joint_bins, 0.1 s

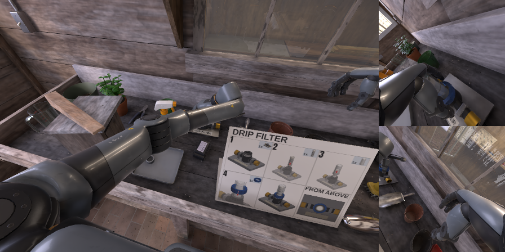R joints 53 77 -35 95 85 -68 7, 654 -348 325, 1 0 -100, 93 37 1, 55, tips 17 11 124, 27 83 125, 6 83 125, -16 83 121. L joints 67 10 -62 44 32 -98 118, 700 101 87, 1 -1 -100, -28 -96 1, 73, tips 17 -2 124, 28 -91 125, 6 -92 125, -16 -91 121. Torso joints 736. Base. Head 16 47. Camera 127 23 630, 66 19 -73, 28 -96 0

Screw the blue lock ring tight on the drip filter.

128 128 128 128 128 128 128 148 128 128 128 128 128 128 128 128 128 128 128 128 128 128 128 129 128 128 128 188 128 126 128 128 130 128 128 130 128 128 130 128 128 128 128 128 128 128
